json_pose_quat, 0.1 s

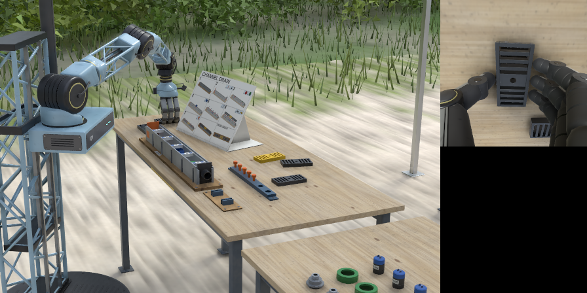R 236 894 24, 2 -2 -100, 48 -87 2, 58, tips 0 -43 176, 30 39 178, 0 39 178, -30 39 178. Base. Camera 989 -2410 925, -14 94 -30, 99 15 0
{"arm": {"position": [0.236, 0.894, 0.024], "rotation": [0.010, 0.968, 0.250, 0.006], "gripper": 0.058, "thumb": [0.000, -0.043, 0.176], "index": [0.030, 0.039, 0.178], "middle": [0.000, 0.039, 0.178], "ring": [-0.030, 0.039, 0.178]}, "base": [0.000, 0.000, 0.000]}

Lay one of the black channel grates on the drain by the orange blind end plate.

{"arm": {"position": [0.236, 0.895, 0.024], "gripper": 0.039, "thumb": [0.000, -0.038, 0.176], "index": [0.030, 0.034, 0.178], "middle": [0.000, 0.034, 0.178], "ring": [-0.030, 0.034, 0.178]}}
